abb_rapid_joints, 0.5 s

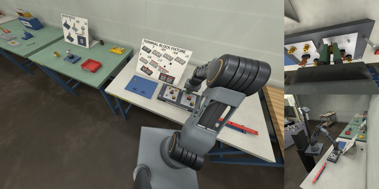R joints 18 26 110 0 44 2, 470 -134 79, 0 0 -100, -34 -94 0, 12. Torso joints 505. Base. Camera 11 174 671, 55 6 -83, 10 -99 0
MoveAbsJ [18.1,26.3,109.7,0.0,43.7,1.5], vmax, fine, tool0;
g_MoveTo 12.4;
Set_torso [505.0];
Set_base [0.0,0.0,0.0];

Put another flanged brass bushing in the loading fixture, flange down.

MoveAbsJ [18.2,27.1,109.6,0.1,43.0,1.4], vmax, fine, tool0;
g_MoveTo 0.5;
